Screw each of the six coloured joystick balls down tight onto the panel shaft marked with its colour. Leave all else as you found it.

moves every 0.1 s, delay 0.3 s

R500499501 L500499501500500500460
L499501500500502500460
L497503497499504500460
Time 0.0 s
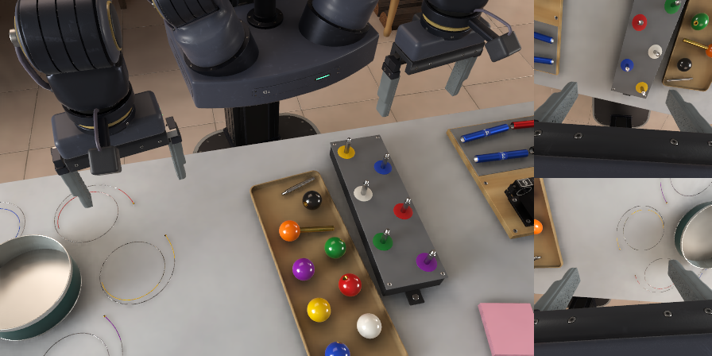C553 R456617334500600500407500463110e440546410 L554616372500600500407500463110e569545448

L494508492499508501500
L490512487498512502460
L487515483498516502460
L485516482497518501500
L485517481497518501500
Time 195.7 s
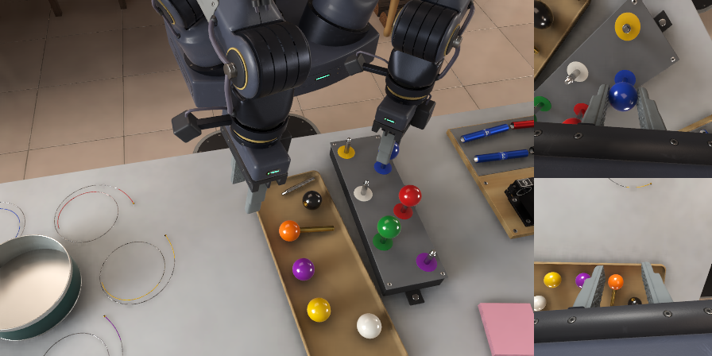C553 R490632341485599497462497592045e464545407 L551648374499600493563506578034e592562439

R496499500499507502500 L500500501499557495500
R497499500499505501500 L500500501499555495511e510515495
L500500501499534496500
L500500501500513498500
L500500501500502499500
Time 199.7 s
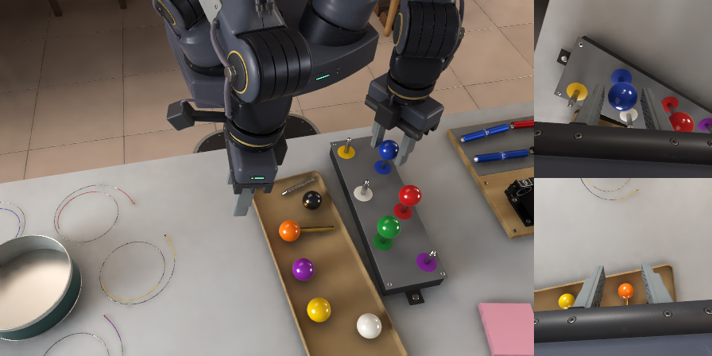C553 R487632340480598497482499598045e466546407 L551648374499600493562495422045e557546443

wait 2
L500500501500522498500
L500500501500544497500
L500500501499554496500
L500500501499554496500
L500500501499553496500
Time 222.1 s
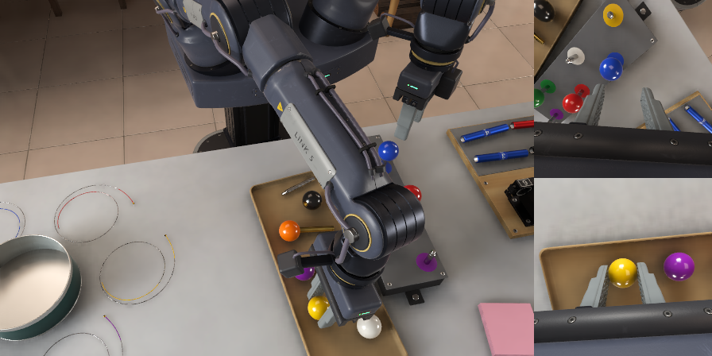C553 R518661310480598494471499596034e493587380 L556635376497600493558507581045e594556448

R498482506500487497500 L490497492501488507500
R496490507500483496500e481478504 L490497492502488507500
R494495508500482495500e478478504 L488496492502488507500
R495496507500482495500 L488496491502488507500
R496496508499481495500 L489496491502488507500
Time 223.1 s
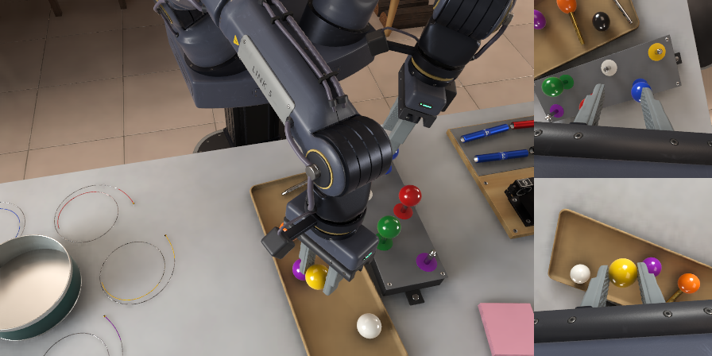C553 R516645315496599487429507570034e479567387 L546632367476597495518509598045e593561440

R496495508497481497500 L490496491504489507500
R496495508496481497500 L489496491504489507500
R496495507496481497500 L489496492505489507500
R496496507495482497500 L489496492505489507500
R495496507495481497500 L490496491505489507500
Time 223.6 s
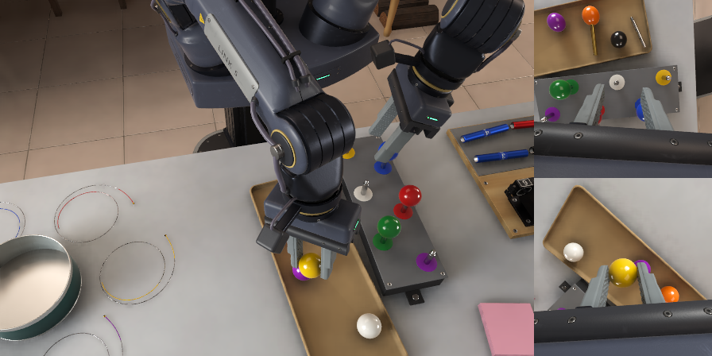C553 R514643318508598482410515542034e469560390 L540631362465594497497502600045e592564436

R495495508494481497500 L489495492505489507500
R496494508494482498500 L490496492506489507500
R496495508494482498500 L490496492506489507500
R496495507493482498500 L490496492506490507500
R496495507493482498500 L489496492507490507500
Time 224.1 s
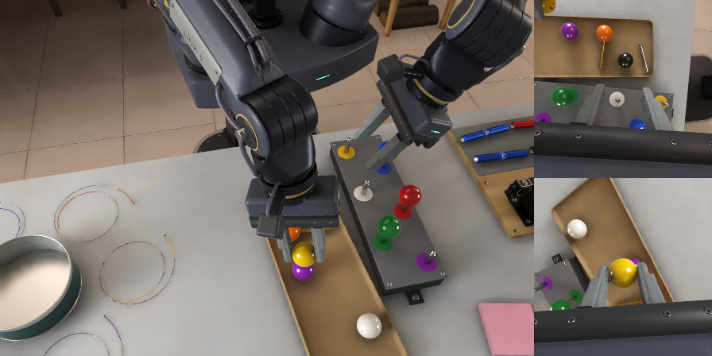C553 R512642322520595477403522508034e459556394 L535629358455589497477491597045e590567432

R496495508492483498500 L490496491507490506500
R496495508492483498500 L490496492507490506500
R495495508491483498500 L490495492507490507500
R496495507492483499500 L490496492508490507500
R496495507491483499500 L489496491508490507500
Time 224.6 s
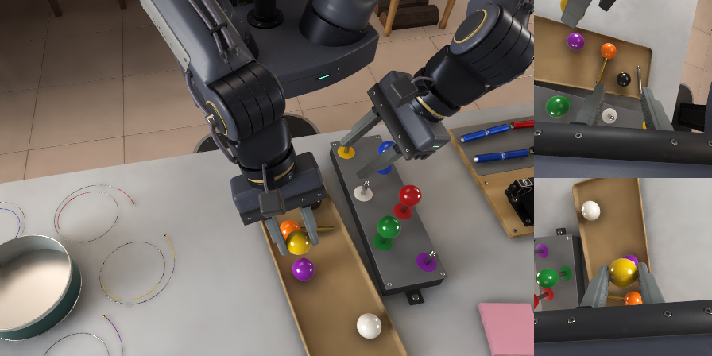C553 R510640325530592474406524477034e449553397 L530627353446584499463477590045e588571428

R496495508490483499500 L489495492508490507500
R496495509490483499500 L490495492508491506500
R496494508489483499500 L490495492509491507500
R496495507489484499500 L490496491509491507500
R496494508489484499500 L490496492509491506500
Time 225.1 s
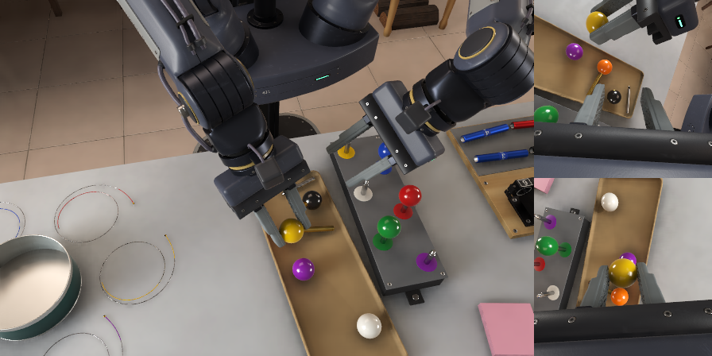C553 R507638328540586470418519446034e440552401 L524625348436577500451460578045e586575424

R496494508489485500500 L490495492509492506500
R496494508488485500500 L491495492509492506500
R496495508488485500500 L491495492509492507500
R496495507488485499500 L490496492509492507500
R496495507487485500500e477510503 L489497492509493506500
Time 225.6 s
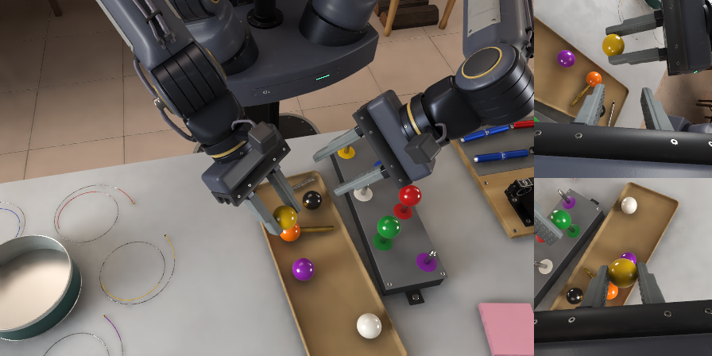C553 R505635332551580466438507422034e430553405 L519623344428569501446442561045e582580419

R496495508487486500500 L487499493508494505500
R496494508486487500500 L486502496507495504500
R497494508487488500500 L486504497505496503500
R497495506490490500500 L488505499
R498497504494493500500 L491505501
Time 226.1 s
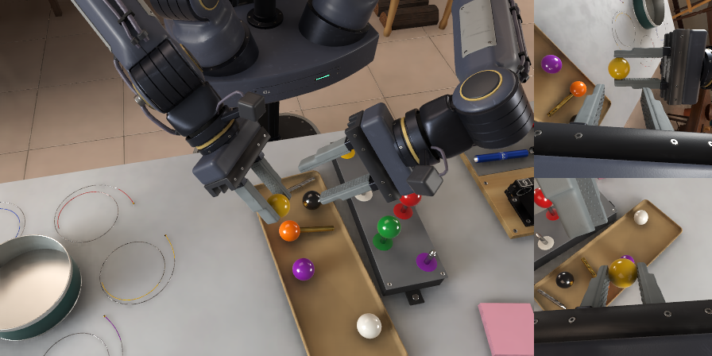C553 R503632336561571464463485408034e420556408 L513622339420561502446427542045e577586414

R500498503497497500500 L495503502500500501500
R501499502
L501499501
hold
hold
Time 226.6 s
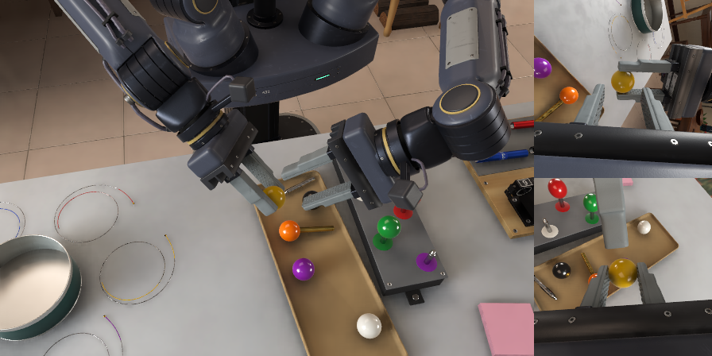C553 R502631337565566463474473407034e413560410 L508625338419558503447424537045e574588413

L498501502
L494504501501501500500
L489507501
L485510502501501500500
L485510502
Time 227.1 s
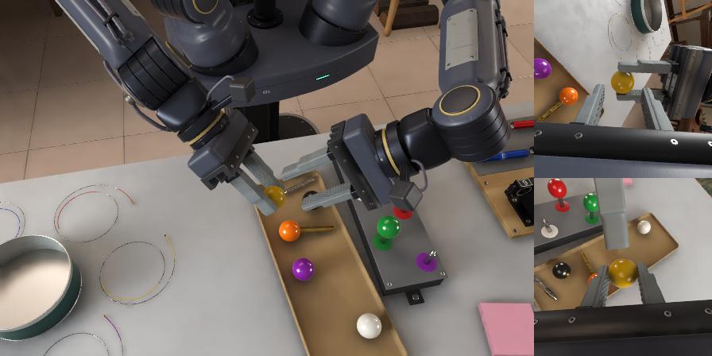C553 R502631337565566463474473407034e413560410 L507625338419558502447424538045e574588413

L486510502
L489507502
L493504502
L497502501
hold
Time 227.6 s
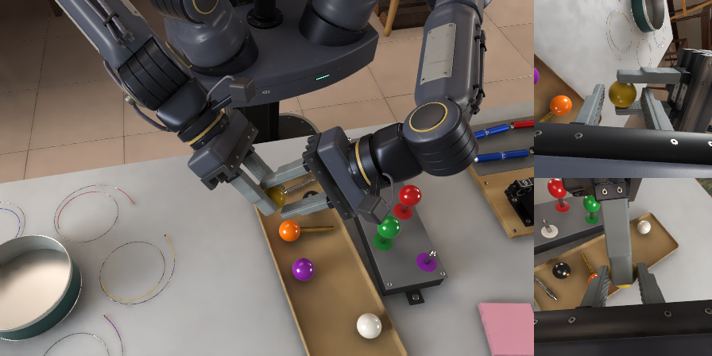C553 R502631337565566463474473407034e413560410 L500630338419558505447424537045e570591411

hold
L501499502500500500460
L501499502500500500460
L501499502500500500460
hold
L500499501500500500464
hold
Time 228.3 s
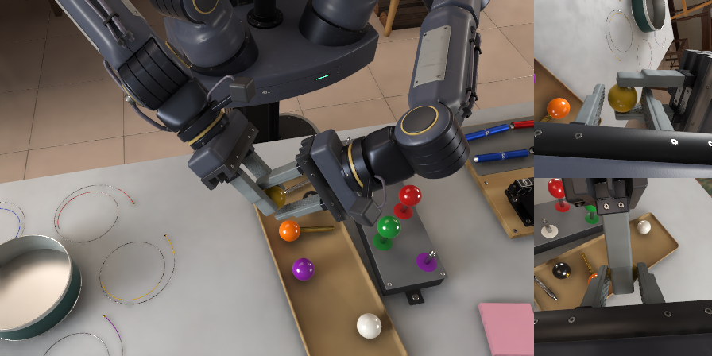C553 R502631337565566463474473407034e413560410 L498631338419558505447424537045e570591410

R500499502499500500511
R501499502
hold
L501499501500500501500
hold
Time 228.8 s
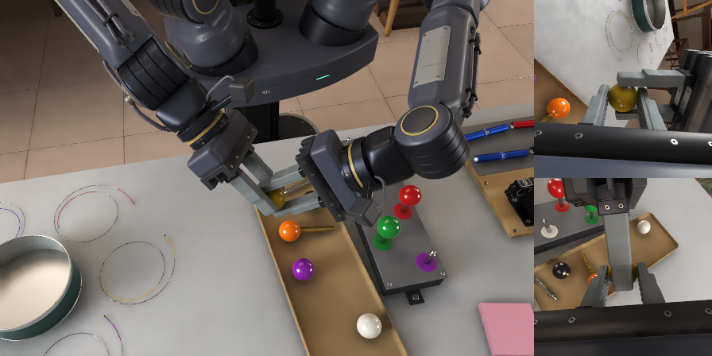C553 R502631337565566462474473407034e413560410 L498631338419558505447424537033e569591410

hold
R500499501
L500499502
hold
R500498502
R497495503
R492491506
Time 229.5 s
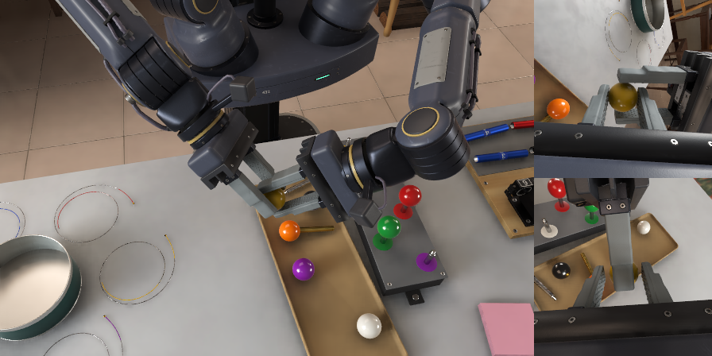C553 R502631337565566462474472407045e413560410 L498631338418558505448423537033e569592410

R485485510
R481480513501500502500 L501499502500500499500
R482482511503500505500 L504500506499499497500
R486488509505499509500 L508500510499499494500
R492496506508499512500 L514502517499497490500
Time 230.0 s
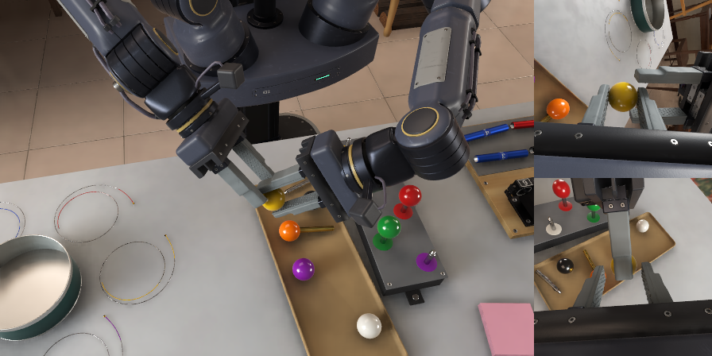C553 R497627340565566462474472408045e411558415 L498631338419558505448423537033e570592410

R496500504509500516500 L518504524499496486500
R497501504509500517500 L522504528499495483500
R496501504509500518500 L524504530499495482500e511463525
R495501503510500517500 L523504530499495482500
R497501503510500518500 L524504530499495482500
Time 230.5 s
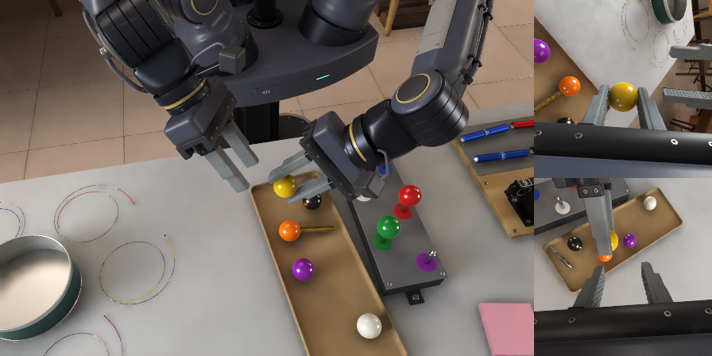C553 R492623343550582471480479404045e417551420 L504633346429571500434434536033e575581416

R496501503510500518500 L523503530498495482500
R496501504509500517500 L524503530498494482500
R496501504509500517500 L524503530498494482500
R497500504508500516500 L524503530498494481500
R498499503507500512500 L524503530498494481500
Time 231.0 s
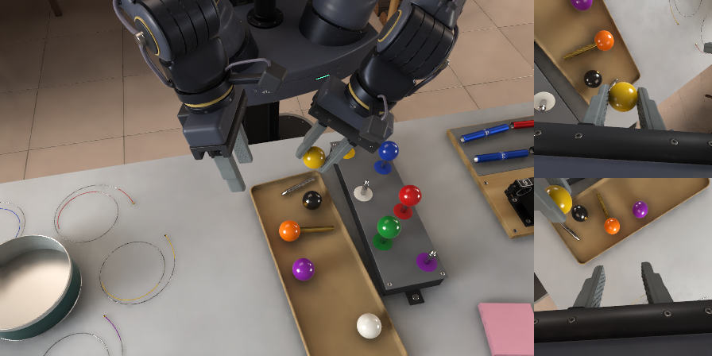C553 R489624344522597488485491402045e425551411 L516635360455589492413460530033e578562430

R498499502504500508500 L524502530498494482500
R499500501502500504500 L524503529498494483500
L521505527498495484500
L516510521498496488500
L511515514499498492500
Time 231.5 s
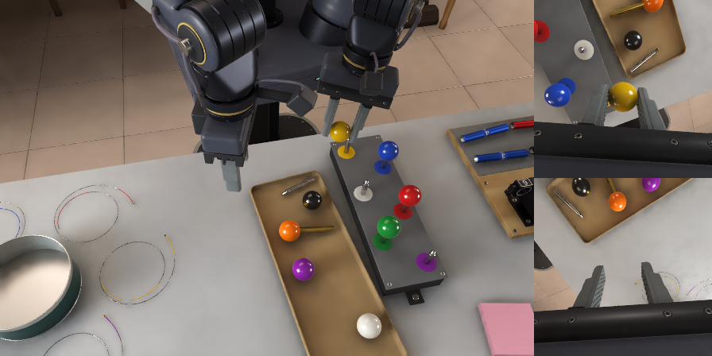C553 R488624345501600500486500401045e433554401 L529637375488598484402491520033e572547445

L506515507500499496500
L502512504
L500506502
L500502501
hold
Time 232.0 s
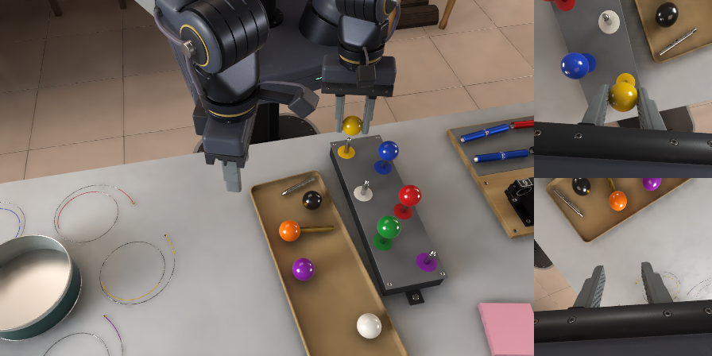C553 R488625345500600500485500401045e433555401 L535644383504598482401507515033e567543450

hold
L500502501
L499504501
L499506501
L500505501
L500504501
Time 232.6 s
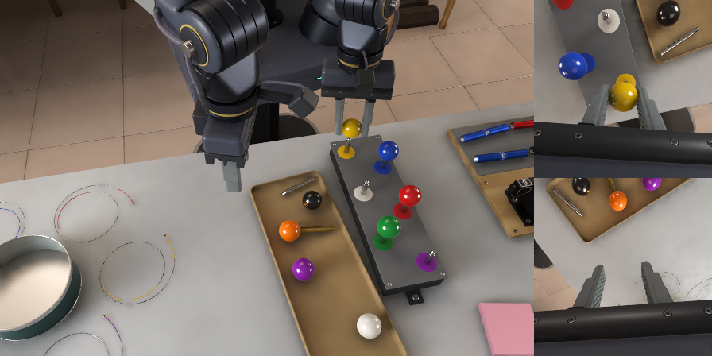C553 R488625345500600500485500401045e433555401 L535645383504598482401507515033e567544449

L500503501499501500500
L500502501499508500500
L500502501500516500500
L500502501500520500500
L500502501500520500500
